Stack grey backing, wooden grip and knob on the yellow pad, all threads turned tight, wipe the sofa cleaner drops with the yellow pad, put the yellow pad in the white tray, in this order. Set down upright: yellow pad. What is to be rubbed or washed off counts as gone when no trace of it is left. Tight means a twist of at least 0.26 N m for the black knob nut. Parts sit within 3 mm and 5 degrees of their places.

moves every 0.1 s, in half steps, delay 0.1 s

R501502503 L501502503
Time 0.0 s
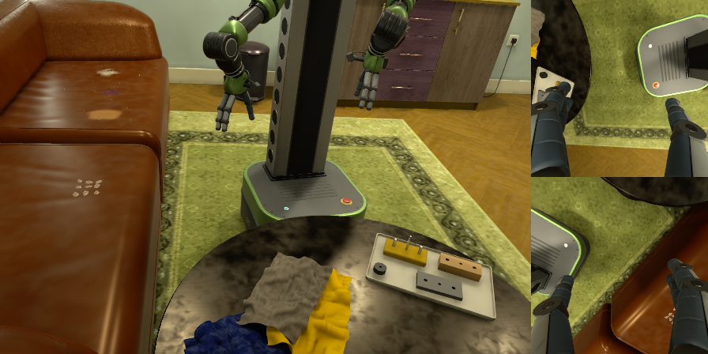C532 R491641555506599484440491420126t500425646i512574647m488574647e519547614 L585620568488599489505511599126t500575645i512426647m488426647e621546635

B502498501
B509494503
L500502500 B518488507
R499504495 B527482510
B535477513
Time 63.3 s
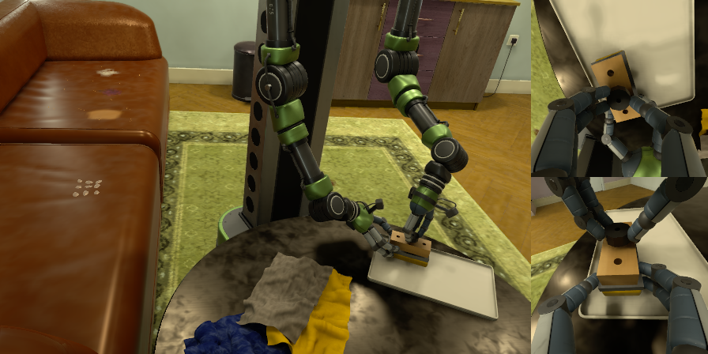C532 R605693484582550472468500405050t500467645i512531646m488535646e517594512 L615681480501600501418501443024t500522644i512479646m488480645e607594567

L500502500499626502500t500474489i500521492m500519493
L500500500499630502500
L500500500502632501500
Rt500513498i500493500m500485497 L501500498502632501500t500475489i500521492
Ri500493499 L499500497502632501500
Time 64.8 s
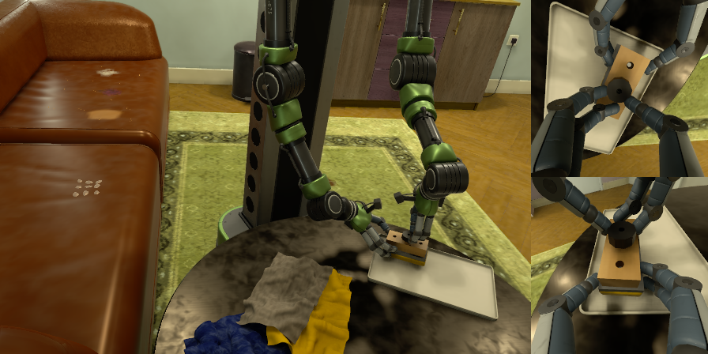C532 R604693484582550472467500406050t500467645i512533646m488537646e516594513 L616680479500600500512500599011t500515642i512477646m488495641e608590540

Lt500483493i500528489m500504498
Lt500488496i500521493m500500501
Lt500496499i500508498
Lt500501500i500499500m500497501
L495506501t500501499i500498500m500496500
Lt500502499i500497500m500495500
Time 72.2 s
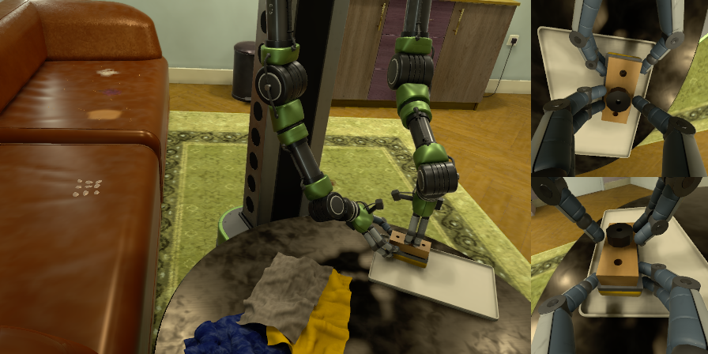C532 R605693484582550472468500405051t500466645i512531646m488536646e517594512 L615681479499600500530500595037t500528645i512473647m488473646e607590541

L499502502501484498500
hold
hold
Lt500495500i500504500m500504500
Lt500494500i500511500m500511500
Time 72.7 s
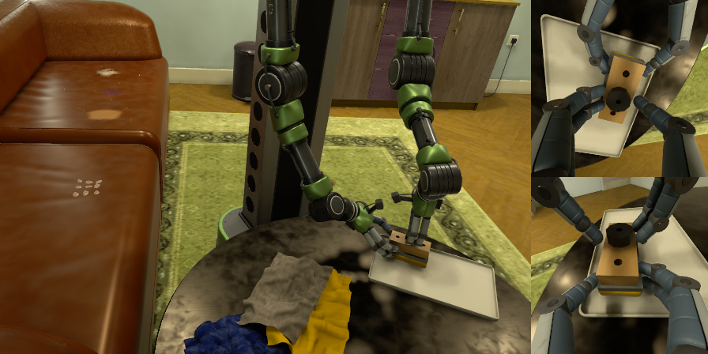C532 R605693484582550472468500405051t500466645i512531646m488536646e517594512 L615681479500600500523500597037t500527646i512473646m488473646e607590540

Lt500494500i500510500
Lt500494500i500505500m500505500
Lt500494498i500503499m500503499
Lt500483493i500511496m500511496
Lt500474488i500520492m500519492
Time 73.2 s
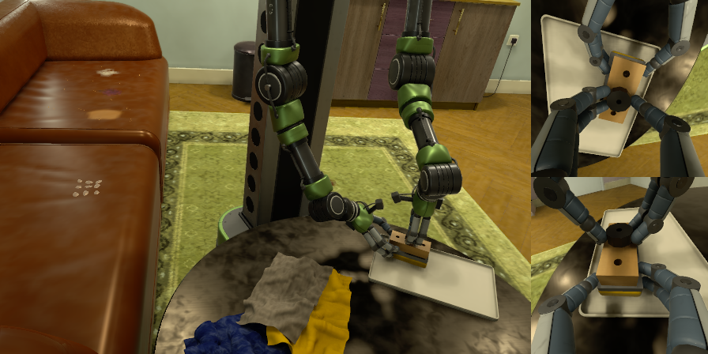C532 R605693484582550472468500405050t500466645i512531646m488536646e517594512 L615681479500600500523500597025t500522645i512479647m488479647e607590540

L500502500499508502500t500475488i500520492m500520492
L500500500499514502500t500474488i500522491m500522491
L500500500500518500500t500474488i500523491m500523491
Ri500491498m500486498 L500500500500520500500t500473487i500524490
L500500500500520500500
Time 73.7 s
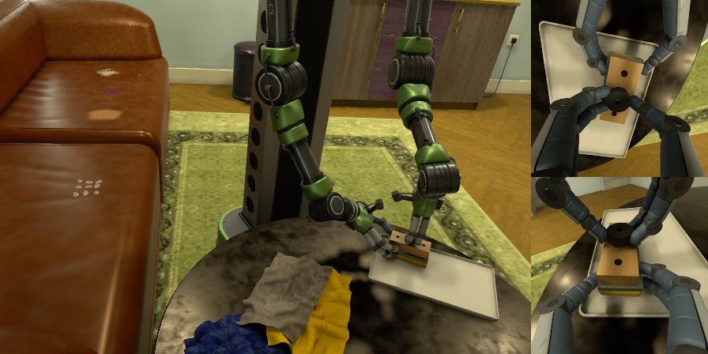C532 R605693484582550472468500405051t500466645i512532646m488536646e517594512 L615681479499600500533500594023t500520644i512480647m488480646e607590541

L500502500500520500500
L499502502498514499500
hold
L499500502500504500500
hold
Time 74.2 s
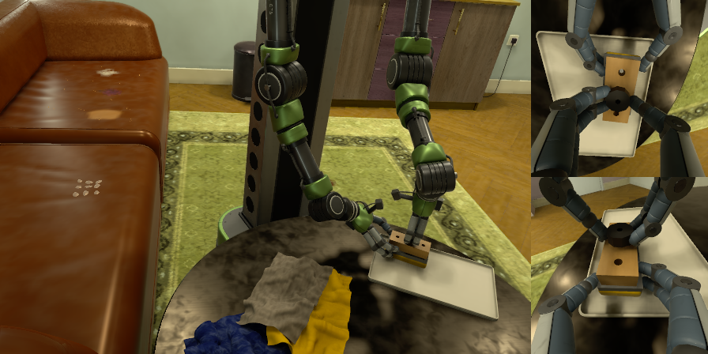C532 R605693484582550472468500405051t500466645i512532646m488536646e517594512 L615681479499600499541501591023t500520644i512479647m488480646e606590542

hold
L500502500500510500500
L500500500500516500500
L499500502t500474488
L499500502501508498500
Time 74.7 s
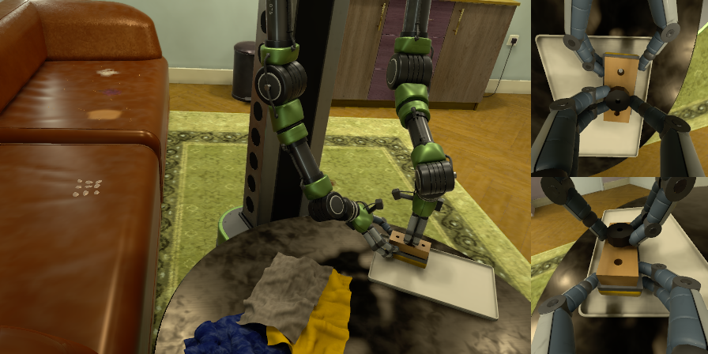C532 R605693484582550472467500405051t500466645i512532646m488536646e517594512 L615681479499600500546501589023t500520644i512479647m488481646e606590542

hold
L499502502500504500500
hold
hold
L499502502500508500500t500473487i500526489m500522490
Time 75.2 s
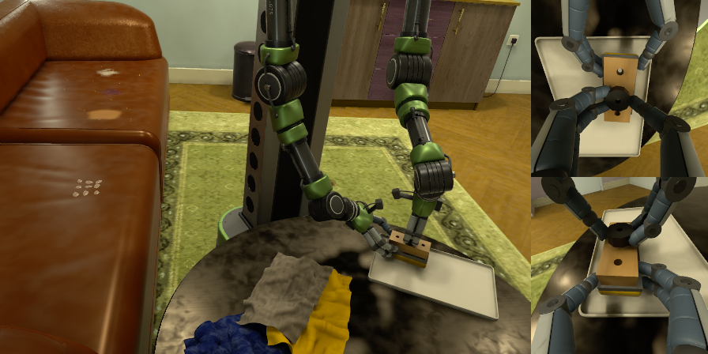C532 R605693484582550472467500405051t500466645i512532646m488536646e516594512 L615681479500600500547500588023t500520644i512479647m488481646e606590542

L499502502500514500500
L499502502500520500500
L499502502500522500500t500472486i500527488m500523490
hold
L499502502500510500500
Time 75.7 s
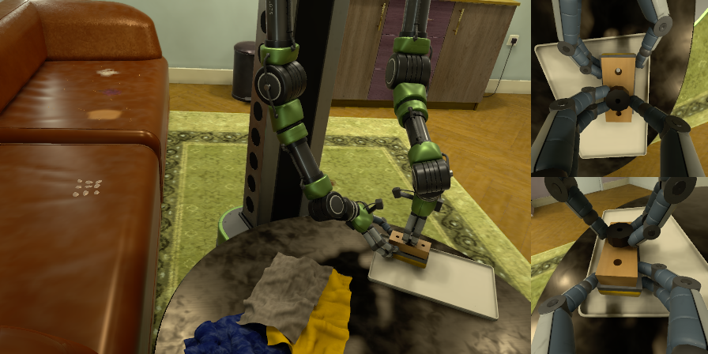C532 R605693484582550471467500406051t500466646i512531646m488536646e516594513 L615681479500600500556501583023t500520644i512478647m488482646e606591543

hold
Lt500472487i500529488m500520492
hold
Rt500511498i500493499m500489499 Lt500479491i500522491m500515494
Rt500504500i500498500m500496500 Lt500492498i500508498m500505499
Rt500499500i500501500m500501500 Lt500501500i500499500m500499500
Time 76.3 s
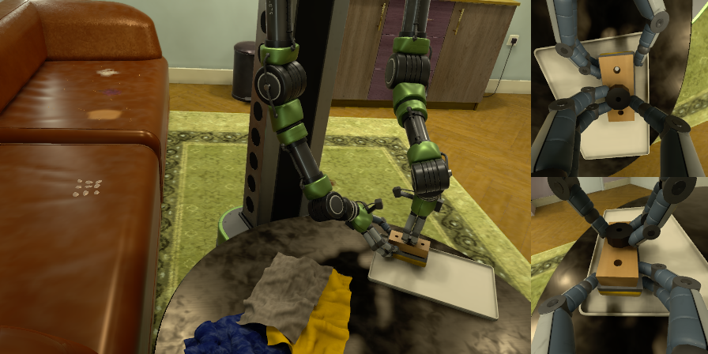C532 R605693484582550472468500405051t500466646i512532646m488536646e516594513 L615681479499600500558501582023t500521644i512478647m488483646e606591544

Rt500498500i500502500m500502500 Lt500502500i500498500m500498500
Rt500497500i500504500m500503500 Lt500502500i500497500m500497500
Rt500496500i500505500m500504500 Lt500502500i500496500m500497500
Rt500493500i500509500m500507500 Lt500502500i500497500m500497500
Rm500504500
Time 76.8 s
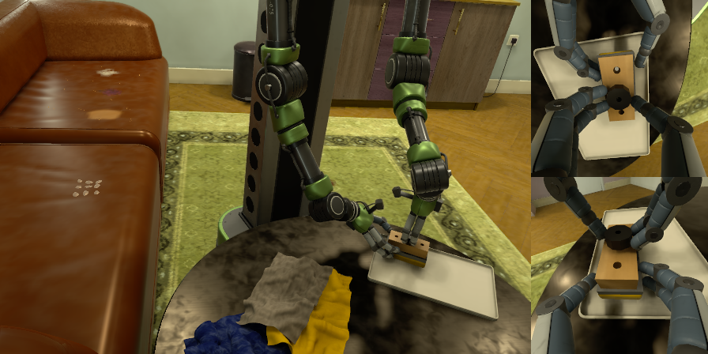C532 R605693484582550472468500405062t500460646i512537646m488541646e517594512 L615681479499600500558501581031t500525645i512474647m488479646e606591544

Rm500501500 Lm500497500
Lt500501500m500497500
R499502502t500496499i500505500m500503500 Lt500502500m500497500
R494494503t500492500i500509501m500507501 Lm500497500
R483484509502500501500i500508500m500507500 Li500501500
R458474519503506506500i500505500
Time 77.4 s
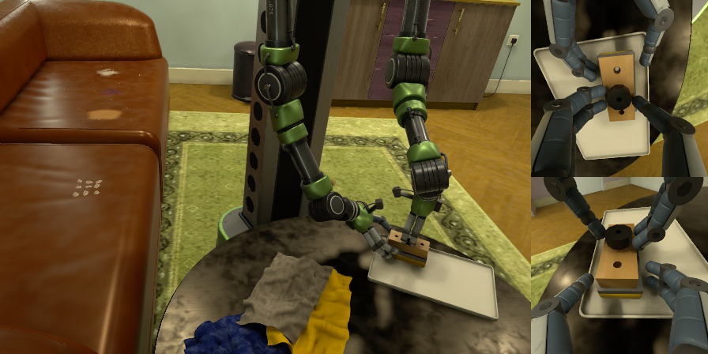C532 R604692484582550473468500405078t500452645i512547647m488547647e514594515 L615681479499600500558501581036t500527645i512473647m488475646e606591544

R435464527505512515500 Lt500505501i500496500m500495501
R420446513508518518500 L499500502500492500500t500510501i500491500m500490501
R422428486508522518500 L499500502500480500500t500509500m500491500
R434416454509526517500 L500502500500454500500
R446412433508526514500 L500504500500426500500
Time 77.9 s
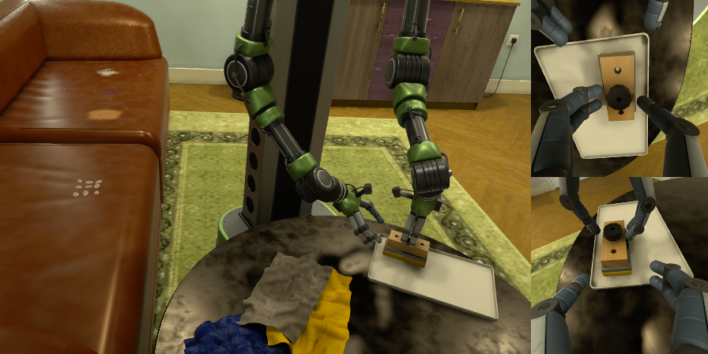C532 R591682487573560468460501409084t500449646i512550647m488550646e495593531 L615681479499600500554501584051t500535646i512467647m488467647e606591543

R455410422509526512500 L500504500500400500500
R456412421509526512500 L500502500500382500500
R456412421509526512500 L499500502500372500500
R455412422507526511500 L499500502500370500500
R455412422507524511500 L499502502502370501500
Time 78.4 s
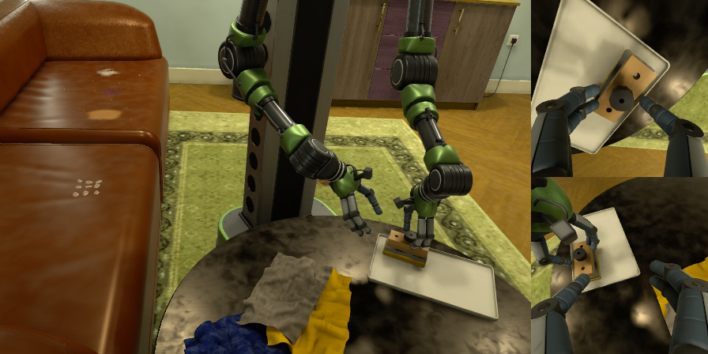C532 R578660468558571459440503420084t500449646i512550647m488550646e492590544 L615681479501600499470501595055t500537645i512465647m488464646e610590541

R457412423509524512500 L499502502501370503500
R456412421509524512500 L499502502499368502500
R457412423509526512500 L499502502500368500500
R459418427507524511500 L499502502500370500500
R464426435507522511500 L499500502499372502500
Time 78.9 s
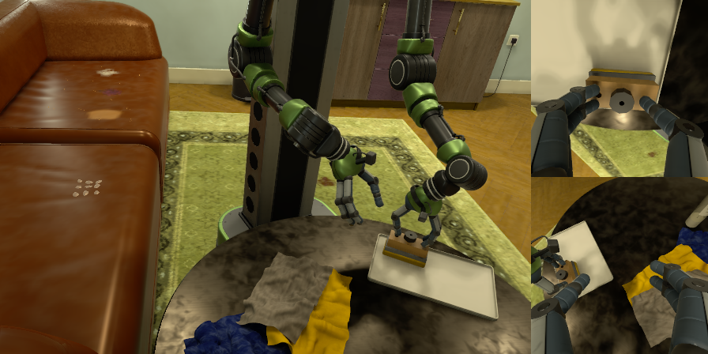C532 R567640450543579455426502433084t500449646i512550647m488550646e499591542 L615681479501600500403501523055t500537645i512465647m488464646e611593553

R471444450505516508500 L499502502497382501500
R480462467503510506500 L499502502497396501500
R489482484501506503500 L500502500498418499500
L499500502498440499500
L499502502496460495500
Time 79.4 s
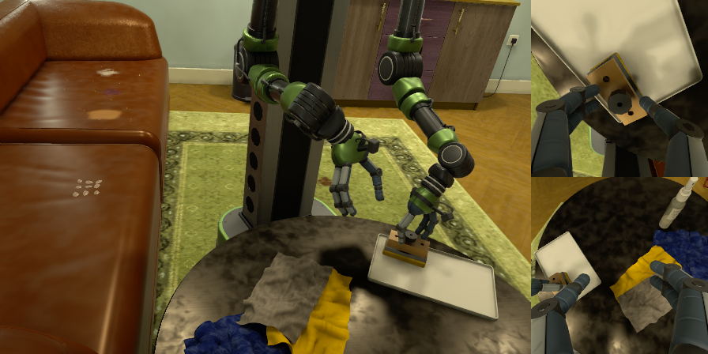C532 R562630441534582454420500440084t500449646i512550647m488550646e502593538 L615681479500600500417501444055t500537645i512465647m488464646e607594566

L498504503492472490500
L498506503488474486500
L497506505485472482500
L497508505484468479500
L495512504484468479500
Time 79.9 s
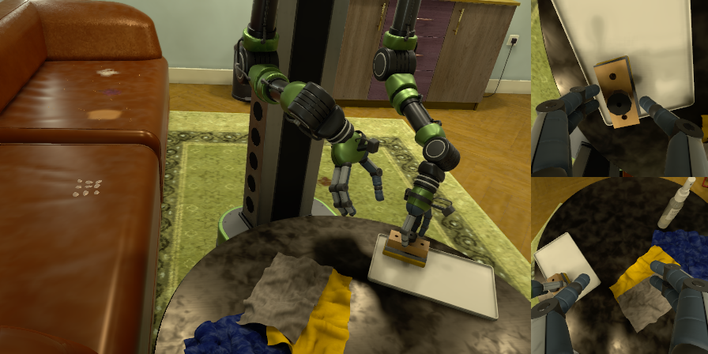C532 R562630441534582454419500441084t500449646i512550647m488550646e502593538 L615682479510599494433502425055t500537645i512465647m488464646e605594575

L495520504484468479500
L497526501484468479500
L499526502485474482500
L497522501488480486500
L497514501492488493500
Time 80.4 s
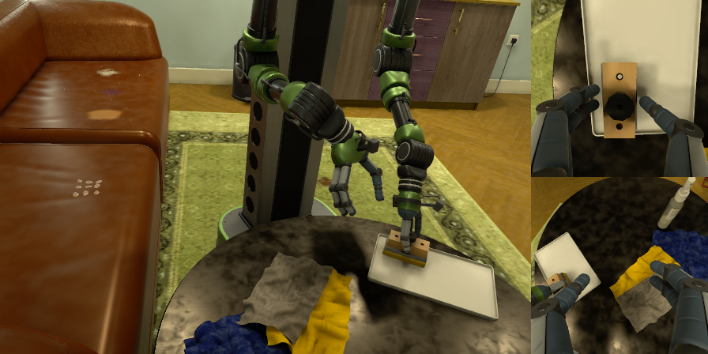C532 R562630441534582454420500441084t500449646i512550647m488550646e502593538 L615686480528595487453502412055t500537645i512465647m488464646e606594579

hold
hold
Lt500496500i500505499m500504500
Lt500488500i500512499m500512500
Li500511500
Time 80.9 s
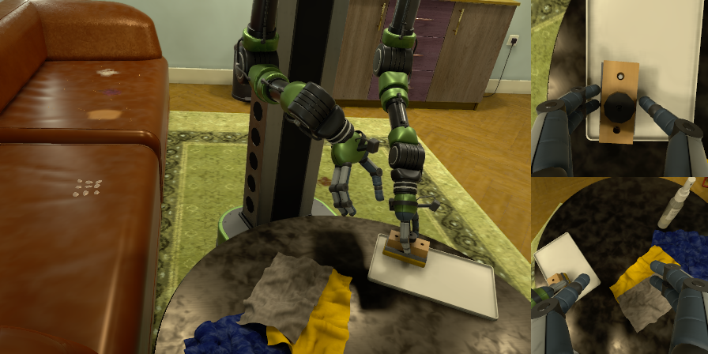C532 R562630441534582454420500441084t500449646i512550647m488550646e502593538 L614687479530594486457500410047t500533645i512469646m488468647e606594579

Lt500497500i500503500m500503500
Lt500489497i500509498m500507498
Lt500477491i500518494m500516495
Lt500471487i500523492m500522492
Lt500473488m500521493
Lt500471488i500527491m500525492
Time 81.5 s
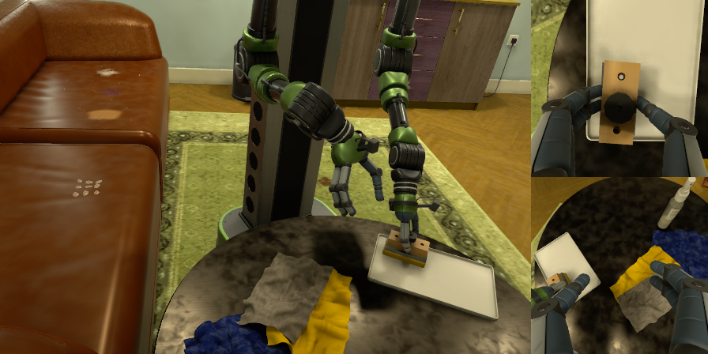C532 R562630441534582454420500441084t500449646i512550647m488550646e502593538 L615687480530594486457501410038t500527644i512472646m488472646e606594579

hold
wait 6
L499488502
L499472502
L499442502
L500414500
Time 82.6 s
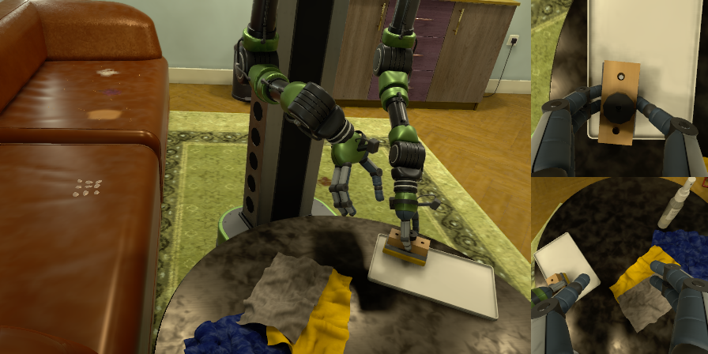C532 R562630441534582454420500441084t500449646i512550647m488550646e502593538 L614684480530594486457501410038t500527644i512472646m488472646e606594581

L500392500
L500380500
L499374502
L500374504
L494386515
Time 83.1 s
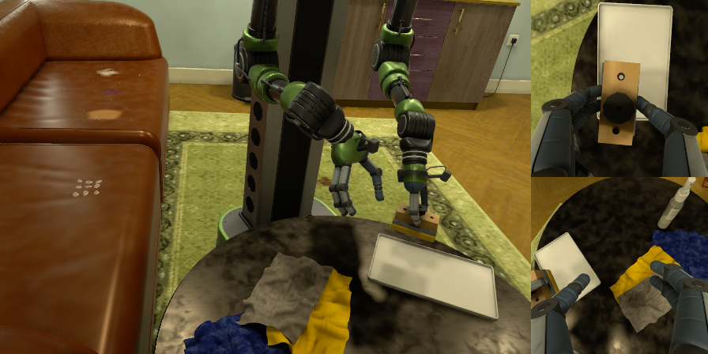C532 R562630441534582454420500441084t500449646i512550647m488550646e502593538 L614658480530594486457500410038t500527644i512472646m488472646e606593589

L491402527500504500500
L487430539501518498500
L483454544500532500500
L482476550500540500500
L479486555500544500500
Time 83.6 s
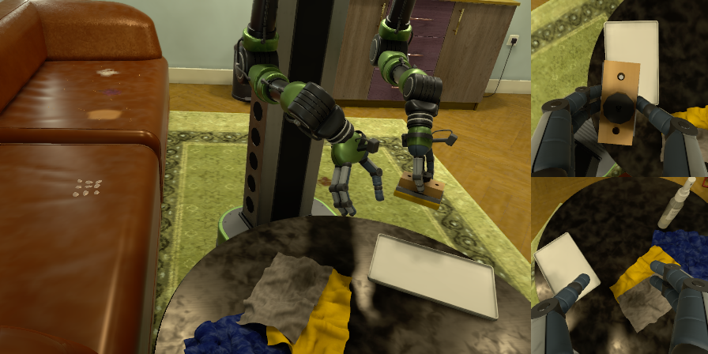C532 R562630441534582454420500441084t500449646i512550647m488550646e502593538 L612640487528594482446500416038t500527644i512472646m488472646e606590599

L477492563500544500500
L475494566500544500500
L475496569500544500500
L474498568500544500500t500472489i500528490m500526491
L474498568500544500500
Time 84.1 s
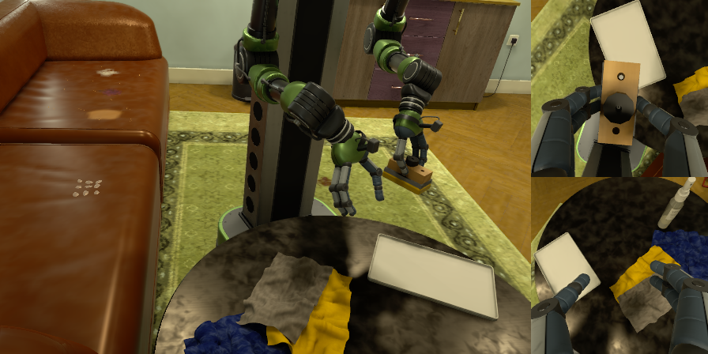C532 R562630441534582454420500441084t500449646i512550647m488550646e502593538 L607638501520594474420501440038t500527644i512472646m488472646e602584613

L475498569500544500500
L476498567500544500500
L476498567502544501500
L475498566502544501500
L475498566502544501500
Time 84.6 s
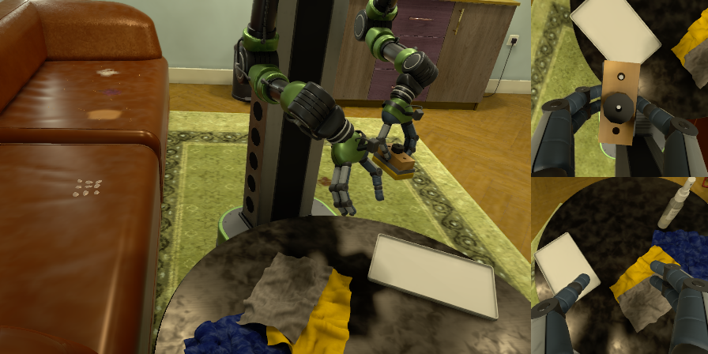C532 R562630441534582454420500441084t500449646i512550647m488550646e502593538 L601638516510594468404501471038t500527644i512472646m488472646e594577624

L475498566500544500500
L476496567500544500500
L476498567500546500500
L476498567500546500500
L475498566502544501500
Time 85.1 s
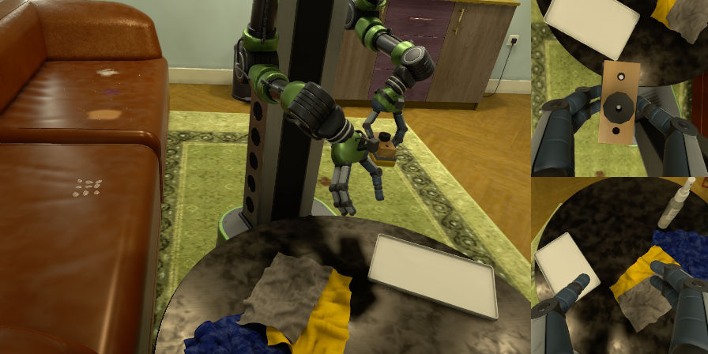C532 R562630441534582454420500441084t500449646i512550647m488550646e502593538 L595637532499594467400501506038t500527644i512472646m488472646e582570629

L475498566502544501500
L475498566502544501500
L477498563500542500500
L481498552500534500500
L488500537501524498500
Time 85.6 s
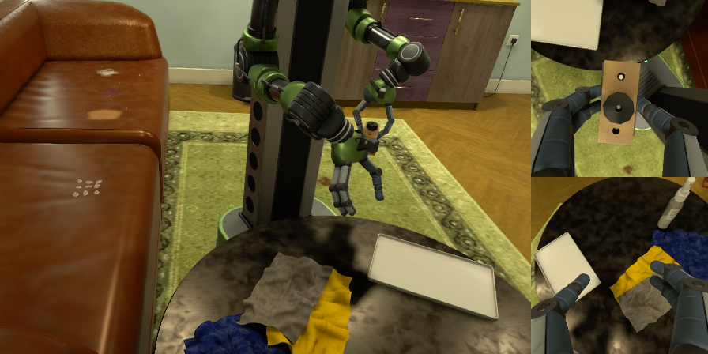C532 R562630441534582454420500441084t500449646i512550647m488550646e502593538 L590636545488594469407500536038t500527644i512472646m488472646e573565630

L493500519t500472490
L499502509502506501500
L501502503
hold
hold
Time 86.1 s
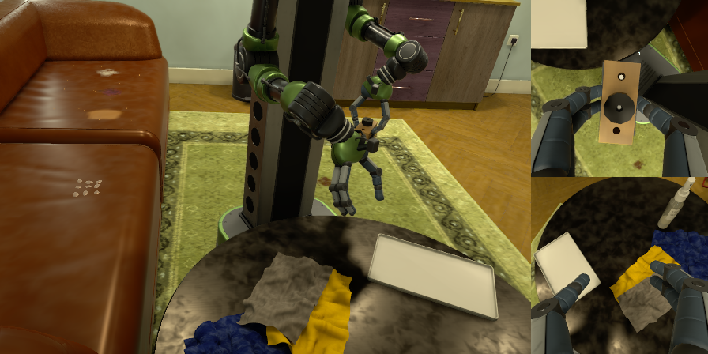C532 R562630441534582454420500441084t500449646i512550647m488550646e502593538 L588636550484594471411500546038t500528644i512472646m488472646e570563630

hold
hold
L500500500
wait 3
B500500499
B500499494
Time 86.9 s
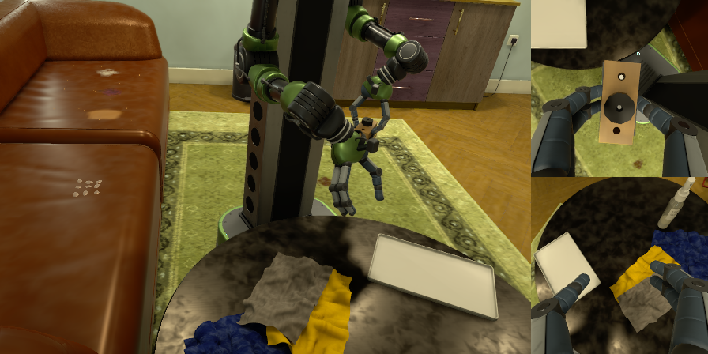C532 R562630441534582454420500441084t500449646i512550647m488550646e501593538 L588636550484594471411500546038t500528644i512472646m488472646e570563630

B499498488
B499497481
B498496475
B498495469
B497494463
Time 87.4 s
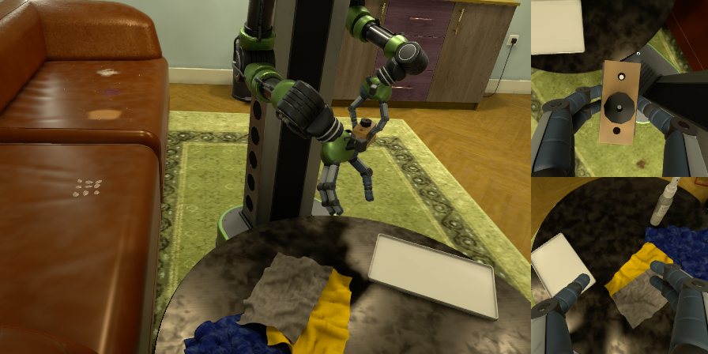C532 R552630441531582452416500446084t500449646i512550647m488550646e498593542 L586636547483594472415500552038t500528644i512472646m488472646e574563628

B497493457
B496493452
B496492447
B496491442
B496490438
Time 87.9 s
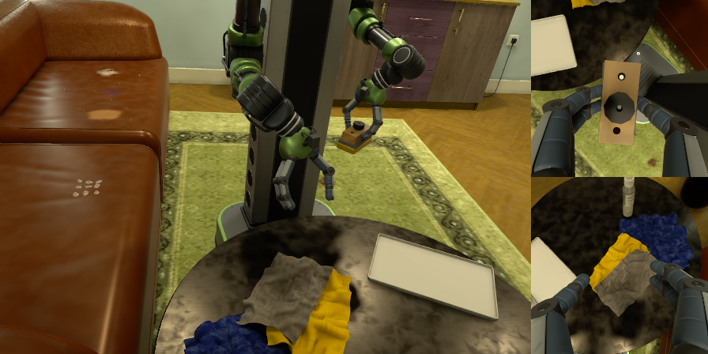C532 R526630442522582447407500462084t500449646i512550647m488550646e490593552 L578636541478594475425500567038t500528644i512472646m488472646e581563622

B495490433
B494489429
B494489426
B494488424
B494488421
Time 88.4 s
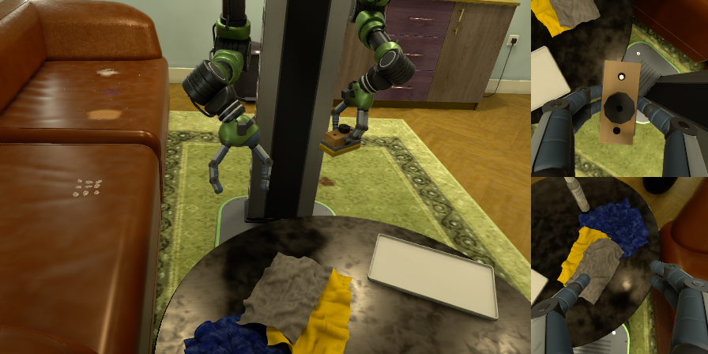C532 R488630452507582443401500488084t500449646i512550647m488550646e483593568 L565636534472594482446500584038t500528644i512472646m488472646e589563611

B494488419
B494488417
B493487416
B493487415
B493487416
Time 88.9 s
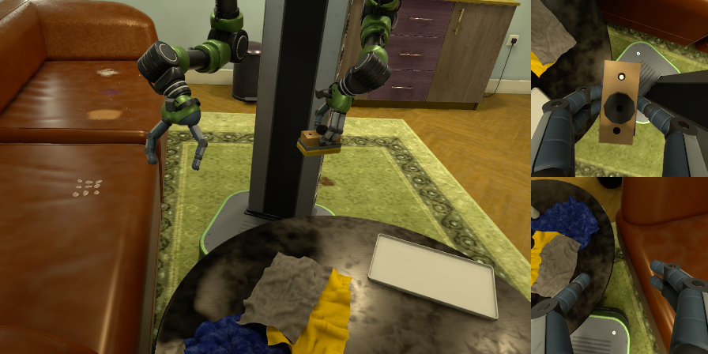C532 R449630477489582444402500519084t500449646i512550647m488550646e480593589 L547636530468594492474500597038t500528644i512472646m488472646e595563596

B494487416
B494487417
B494488418
B494488420
B494488422
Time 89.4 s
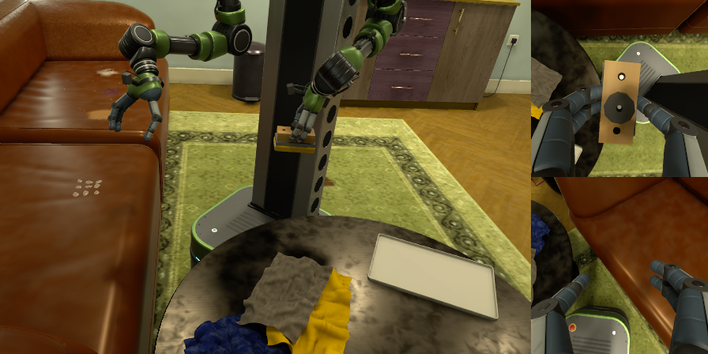C532 R420630512472582450413500549084t500449646i512550647m488550646e484593609 L530636533467594502506500600038t500528644i512472646m488472646e595563581

B494488425
B494489429
B495490433
B495491436
B496491440
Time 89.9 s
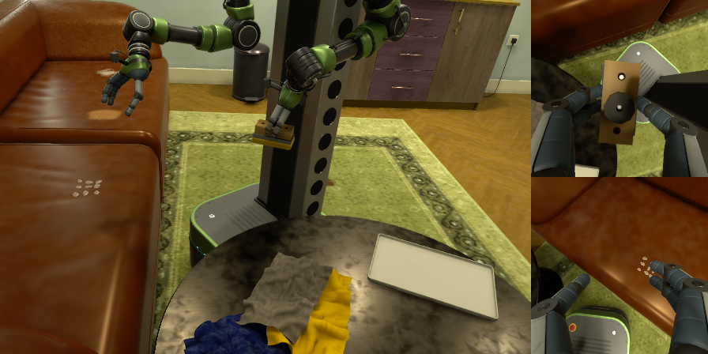C532 R404630550460582459429500571084t500449646i512550647m488550646e492593625 L516636539469594511533500594038t500528644i512472646m488472646e592563568

B496491445
B496492451
B497493456
Lt500472491i500528489 B497494462
B498495467
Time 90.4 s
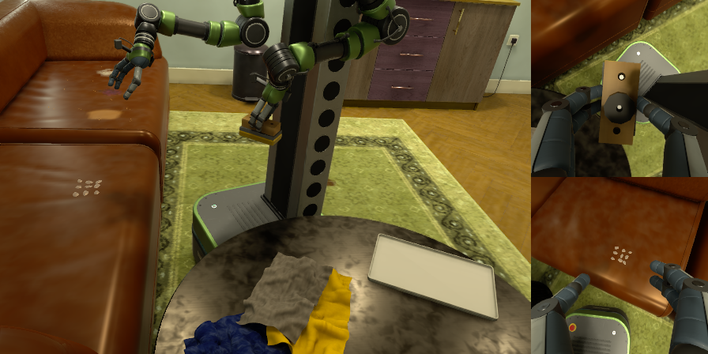C532 R400630578452582468444500583084t500449646i512550647m488550646e500593634 L507636546472594517550500586038t500528644i512472646m488472646e587563560

B498496473
B499497479
Lt500470489i500526490m500523492 B499498486
B499499493
hold
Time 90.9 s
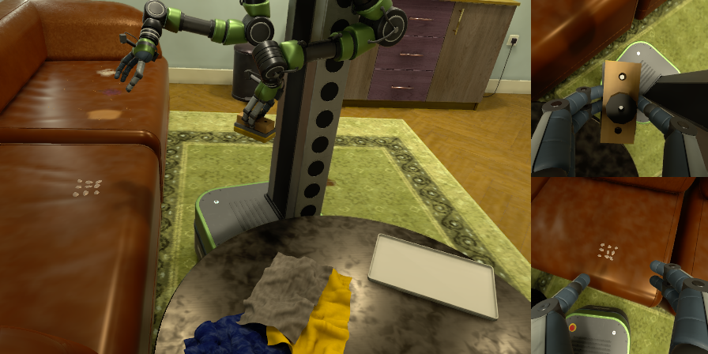C532 R399630590450582472451500587084t500449646i512550647m488550646e503593637 L504636549473594519557500582038t500529645i512473646m488473646e586563557

hold
hold
R498502499
hold
hold
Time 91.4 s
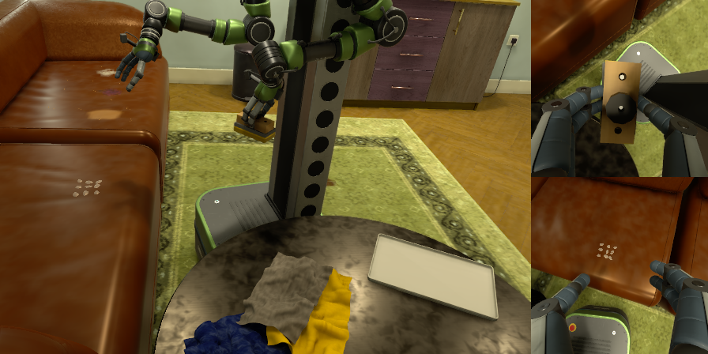C532 R399630590450582472451500587084t500449646i512550647m488550646e503593637 L504636549473594519557500582038t500529645i512473646m488473646e586563557

hold
R500504500 L500504500
R500512500e500510500 L500512500e502508501
R500524500e500524500 L500524500e501520503
R500540500e500538500 L500538500e501536503
R500552500e500546500 L500548500e501544503
R500562500e500550500 L500560500e500550500
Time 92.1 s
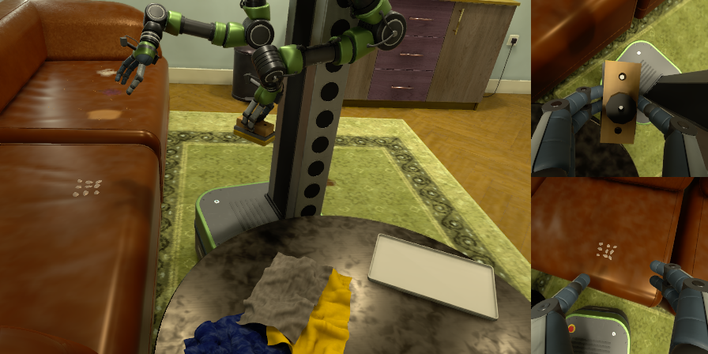C532 R399634590450582472451500587084t500449646i512550647m488550646e503598637 L504641549473594519557500582038t500529645i512473646m488473646e585569557

R500562500e500550500 L500562500e500550500
R500558500e500550500 L500556500e500548500
R500552500e500548500 L500552500e501546503
R500548500e500548500 L500546500e501546503
R500548500e500548500 L500548500e502546501
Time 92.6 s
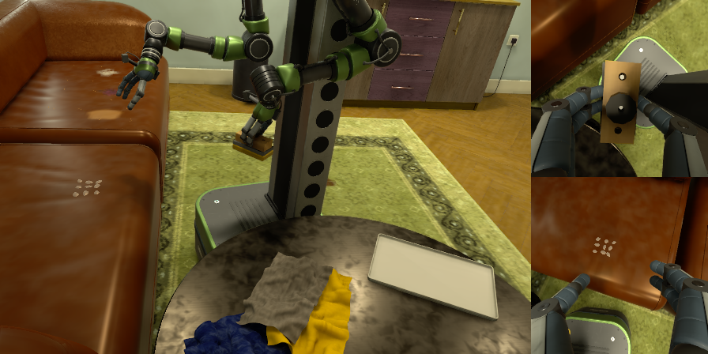C532 R399647590450582472451500587084t500449646i512550647m488550646e503609637 L504653549473594519557500582038t500529645i512473646m488473646e585581557

R500548500e500548500 L500546500e503546502
R500550500e500548500 L500548500e502546501
R500550500e500548500 L500548500e502546501
R500550500e500548500 L500548500e502546501
R500550500e500548500 L502550501e502546501
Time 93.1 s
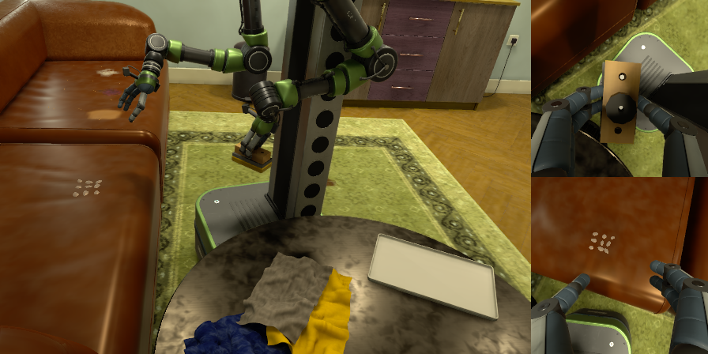C532 R399658590450582472451500587084t500449646i512550647m488550646e503620637 L504664549473594519557500582038t500529645i512473646m488473646e585592557

R500550500e500548500 L500548500e502546504
R500548500e500548500 L500548500e501546503
R500548500e500548500 L500548500e501546503
R500544500e500548500 L500544500e503544502
R500536500e498546499 L500534500e505540503
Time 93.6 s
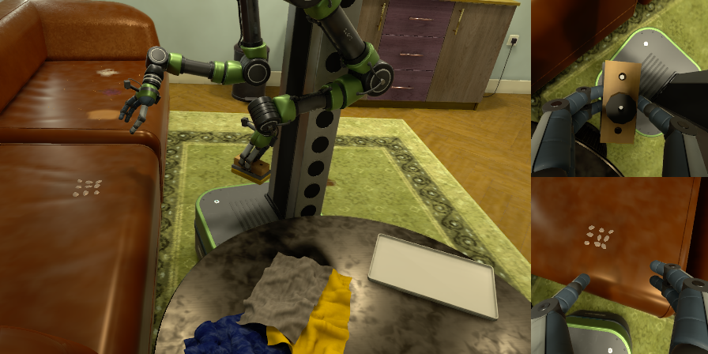C532 R399669590450582472452500587084t500449646i512550647m488550646e503631637 L504675549473594519557500582038t500529645i512473646m488473646e585602557

Re498532499 L500520500e504526500
R500510500
hold
hold
L489504498500498500500
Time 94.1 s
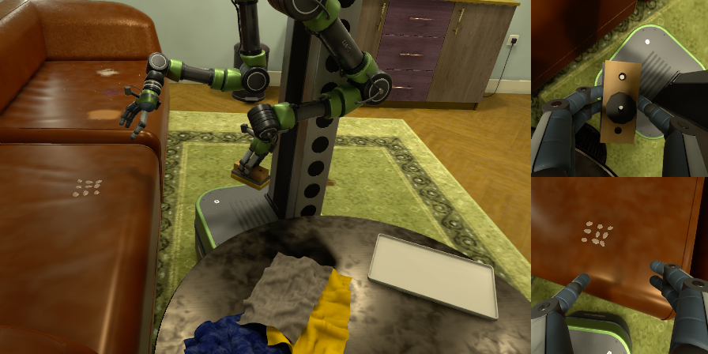C532 R399672590450582472451500587084t500449646i512550647m488550646e503635637 L504678549473594519557500582038t500529645i512473646m488473646e586606557

L473504495500496500500
L443506490500492500500
L417506483500486500500
L396508480500484500500
L382510479500482500500
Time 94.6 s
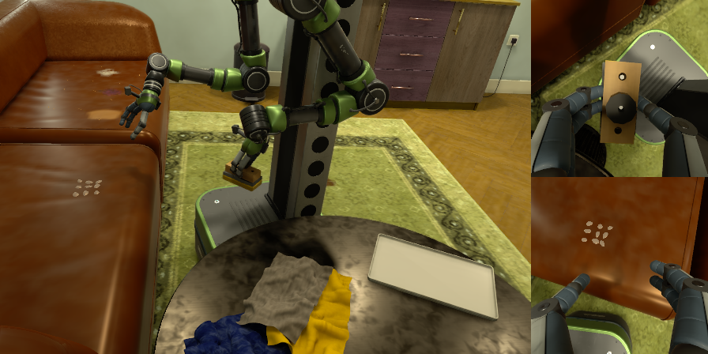C532 R399672590450582472451500587084t500449646i512550647m488550646e503635637 L493679547472594517552500585038t500529645i512473646m488473646e579616546

R500502500 L376510478500480500500
L376510478500480500500
L376508478500480500500
L376508478500480500500
L376508478500480500500
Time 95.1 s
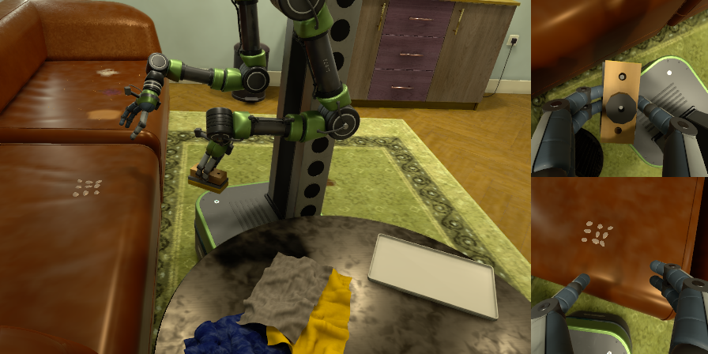C532 R399672590450582472451500587084t500449646i512550647m488550646e503635637 L465681543471595513539500592038t500529645i512473646m488473646e556630537

L378510479500480500500
L378510479500480500500
L376508478500480500500
L377508476499480502500
L377508476499480502500
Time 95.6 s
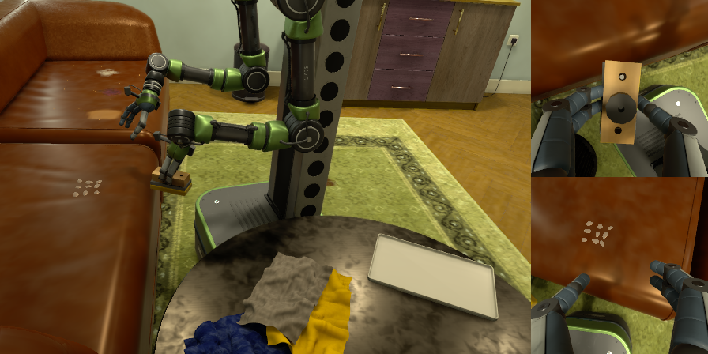C532 R399672590450582472451500587084t500449646i512550647m488550646e503635637 L436683538470595508524499597038t500529645i512473646m488473646e531637531

L379508477499480502500
L376508478500480500500
L378508479500480500500
L378508479502480501500
L378506479501480503500
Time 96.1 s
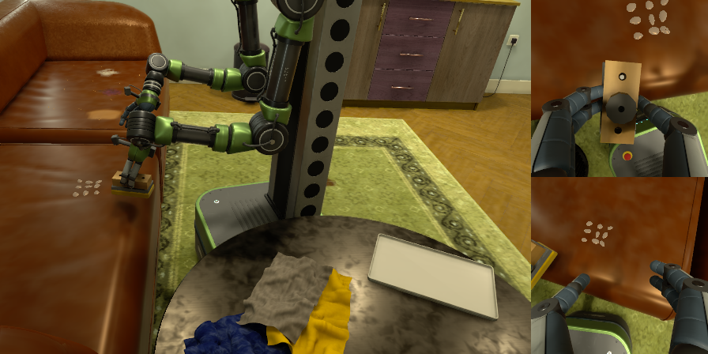C532 R399672590450582472452500587084t500449646i512550647m488550646e503635637 L408685533469595503508499600038t500529645i512473646m488473646e506636527

L378506479499480502500
L382508479500480500500
L392512483500482500500
L414522489499486502500
L439530497499490502500
